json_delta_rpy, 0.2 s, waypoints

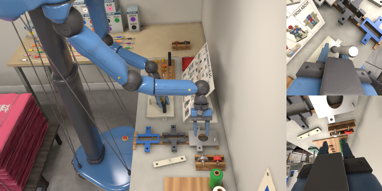R 592 -300 147, 0 -47 -88, 100 1 0, 44. L 412 -38 80, 29 -50 -82, -86 -50 0, 36. Base. Camera 453 -1087 1175, -10 71 -69, 99 6 -9

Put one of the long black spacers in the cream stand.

{"right": {"position": {"x": 0.1, "y": 0.0, "z": 0.0}, "grip": 0.47}, "left": {"position": {"x": 0.1, "y": 0.0, "z": 0.7}}, "base": {"forward": 0.2, "left": 0.0, "turn_left": 0.0}}
